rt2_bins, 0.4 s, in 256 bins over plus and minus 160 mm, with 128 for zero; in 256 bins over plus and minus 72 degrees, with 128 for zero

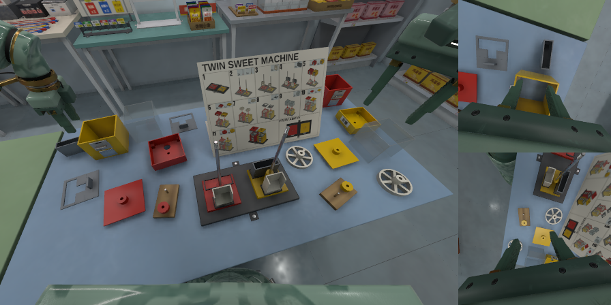R 420 -293 302, -1 1 -100, 72 69 0, 60. L 549 479 138, -6 15 -99, 95 32 -1, 47. Base. Head 0 54. Camera 177 0 495, 59 0 -81, 0 -100 0

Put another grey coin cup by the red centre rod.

0 128 128 128 128 128 128 116 133 159 88 131 129 139 152 128 128 128 128 128
